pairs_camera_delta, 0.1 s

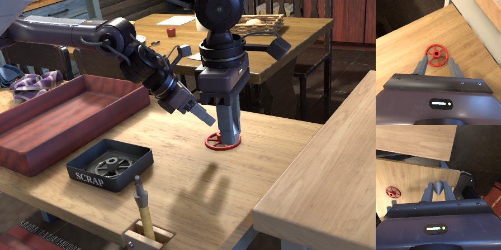R 70 11 708, 13 89 44, -37 46 -81, 26. L 40 -23 1035, 70 52 49, 31 39 -87, 52. Base. Camera 1332, -13 -89 -44

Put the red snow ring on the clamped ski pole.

R: position x=+0 y=+0 z=+0 grip=-26 | L: position x=+6 y=-2 z=+2 rotation rx=+0.2 ry=+0.1 rz=-0.2 | base forward=+0 left=+0 turn_left=+0.0
